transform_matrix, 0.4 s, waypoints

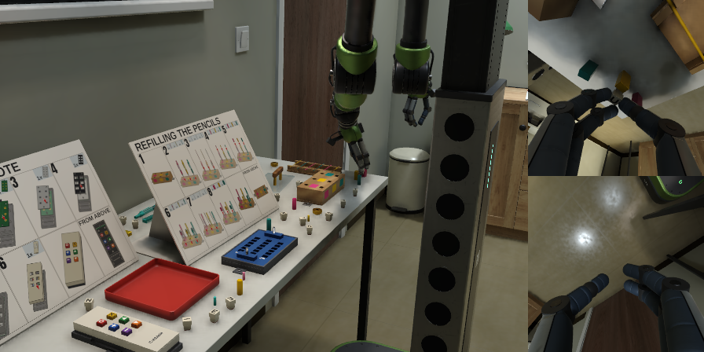R 153 -650 134, 0 0 -100, 54 84 0, 18, tips 0 -18 146, 12 17 146, -12 17 147. L 235 -314 46, -37 -7 -93, 60 -78 -18, 3, tips 0 12 145, 12 -14 147, -12 -4 146. Base. Camera -329 1426 604, 44 -84 -31, -88 -47 1
right matrix: -0.841 0.541 -0.001 0.153 0.541 0.841 -0.001 -0.650 0.000 -0.001 -1.000 0.134; gripper: 0.018; thumb: 0.000 -0.018 0.146; index: 0.012 0.017 0.146; middle: -0.012 0.017 0.147
left matrix: 0.707 0.603 -0.369 0.235 0.625 -0.777 -0.073 -0.314 -0.331 -0.179 -0.926 0.046; gripper: 0.003; thumb: 0.000 0.012 0.145; index: 0.012 -0.014 0.147; middle: -0.012 -0.004 0.146
base: 0.000 0.000 0.000

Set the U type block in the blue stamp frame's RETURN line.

right matrix: -0.841 0.541 -0.001 0.153 0.541 0.841 -0.002 -0.650 0.000 -0.002 -1.000 0.135; index: 0.012 0.018 0.147; middle: -0.012 0.018 0.147
left matrix: 0.363 0.807 -0.466 0.238 0.899 -0.435 -0.052 -0.270 -0.245 -0.399 -0.883 0.082; gripper: 0.000; thumb: 0.000 0.009 0.143; index: 0.012 -0.009 0.145; middle: -0.012 -0.003 0.145
